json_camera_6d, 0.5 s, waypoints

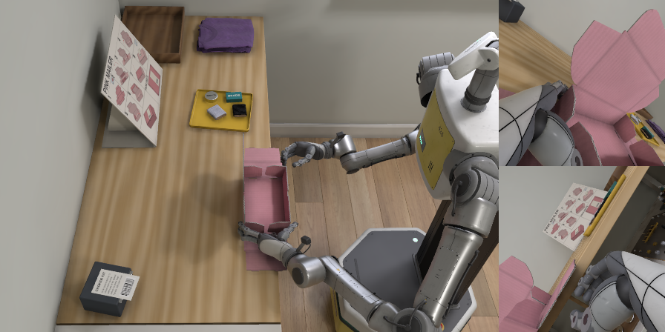R 150 -13 2042, -56 57 -60, -83 -41 38, 22, tips 16 35 132, 24 72 134, 6 74 135, -11 77 131. L 70 175 1797, 6 -57 82, 100 1 -7, 104, tips 7 23 128, 24 -147 108, 7 -144 111, -11 -31 80. Base. Camera 2292, 3 -65 -76
{"right": {"position": [0.150, -0.013, 2.042], "rotation": [0.031, -0.715, -0.699, -0.827, -0.410, 0.383], "gripper": 0.022, "thumb": [0.016, 0.035, 0.132], "index": [0.024, 0.072, 0.134], "middle": [0.006, 0.074, 0.135], "ring": [-0.011, 0.077, 0.131]}, "left": {"position": [0.070, 0.175, 1.797], "rotation": [-0.031, -0.825, -0.564, 0.998, 0.010, -0.069], "gripper": 0.104, "thumb": [0.007, 0.023, 0.128], "index": [0.024, -0.147, 0.108], "middle": [0.007, -0.144, 0.111], "ring": [-0.011, -0.031, 0.080]}, "base": [0.000, 0.000, 0.000]}

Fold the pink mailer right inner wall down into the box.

{"right": {"position": [0.122, -0.016, 2.026], "rotation": [0.031, -0.708, -0.705, -0.827, -0.415, 0.380], "gripper": 0.035, "thumb": [0.015, 0.025, 0.134], "index": [0.025, 0.076, 0.135], "middle": [0.007, 0.076, 0.135], "ring": [-0.011, 0.077, 0.131]}, "left": {"position": [0.071, 0.179, 1.805], "rotation": [-0.052, -0.814, -0.579, 0.996, -0.001, -0.088], "gripper": 0.104, "thumb": [0.008, 0.020, 0.129], "index": [0.024, -0.145, 0.109], "middle": [0.007, -0.141, 0.113], "ring": [-0.010, -0.032, 0.081]}, "base": [0.000, 0.000, 0.000]}
